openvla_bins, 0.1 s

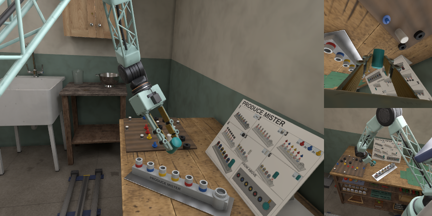R 39 141 887, 49 87 4, 65 -40 65, 45. Base. Camera 1374, 6 -94 -33

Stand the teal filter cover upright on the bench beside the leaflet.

138 132 123 119 124 117 51 128 128 128
